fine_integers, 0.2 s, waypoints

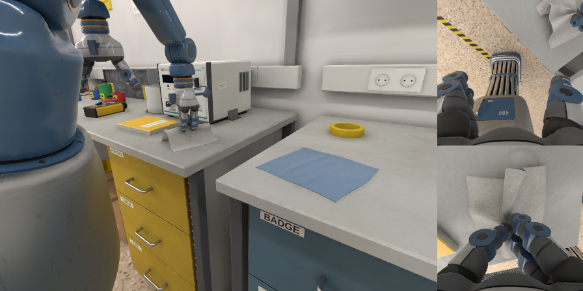R 544 -273 939, 0 0 -100, -93 -37 0, 0, tips 0 -7 116, 16 8 119, -17 7 119. L 439 -85 1082, 0 0 -100, 0 -100 0, 115, tips 0 72 116, 15 -71 117, -15 -71 117. Camera -198 -318 1135, 93 -7 -35, -9 -100 -4
54355,-27305,93928,-25960,17663,-10,0,0,-717,11576,1605,783,11933,-1685,679,11907,43945,-8491,108199,-31414,0,12,11460,0,7196,11558,1521,-7065,11729,-1519,-7065,11729

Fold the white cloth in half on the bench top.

55214,-26938,94882,-26038,17551,-3,0,0,25,11064,1518,211,11676,-1550,220,11681,43938,-8495,108193,-31415,0,5,11460,0,7196,11558,1521,-7065,11729,-1519,-7065,11729
